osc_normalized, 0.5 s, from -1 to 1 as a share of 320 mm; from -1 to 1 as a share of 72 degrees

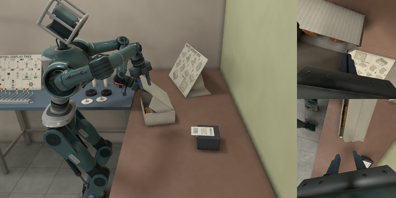R 457 -128 271, 22 1 -98, 85 49 20, 40. L 474 132 107, 83 7 -56, -12 99 -5, 2. Base. Camera 438 -1432 872, 2 88 -47, 100 -5 -4

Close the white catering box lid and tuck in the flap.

[-0.079, 0.293, -0.084, 0.058, 0.031, -0.282, 0.28, 0.000, 0.000, 0.000, 0.000, 0.000, 0.000, 0.98, 0.000, 0.000, 0.000]
